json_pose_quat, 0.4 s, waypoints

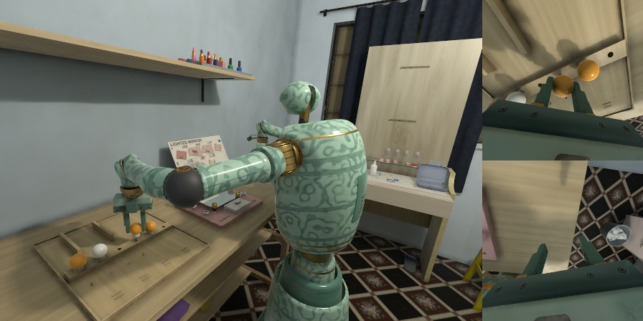R 457 -304 144, 0 -1 -100, 34 -94 1, 62. L 468 508 71, -1 0 -100, -62 -79 0, 36. Base. Camera -184 871 500, 54 -80 -26, -82 -57 5
{"right": {"position": [0.457, -0.304, 0.144], "rotation": [0.003, 0.985, 0.173, 0.001], "gripper": 0.062}, "left": {"position": [0.468, 0.508, 0.071], "rotation": [0.001, 0.945, -0.326, -0.003], "gripper": 0.036}, "base": [0.000, 0.000, 0.000]}

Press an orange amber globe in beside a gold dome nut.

{"right": {"position": [0.457, -0.305, 0.144]}, "left": {"position": [0.461, 0.438, 0.133], "rotation": [0.002, 0.909, -0.416, -0.004], "gripper": 0.026}}
